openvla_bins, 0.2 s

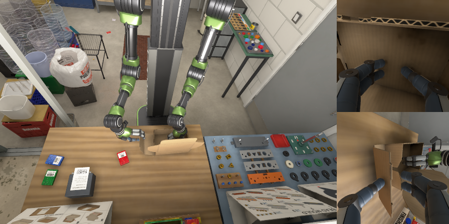R -172 162 1021, 73 33 60, 67 -54 -52, 30, tips 0 -24 146, 12 23 146, -12 23 147. L 37 204 1115, -31 66 68, 94 9 34, 30, tips 0 24 146, 12 -23 147, -12 -23 147. Base. Camera 1853, 12 -55 -82

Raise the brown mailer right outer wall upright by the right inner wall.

158 116 122 122 128 128 58 128 128 128 128 128 128 128 128 128 128 128 128 128 128 128 94 128 129 128 128 128 128 128 128 128 128 128 128
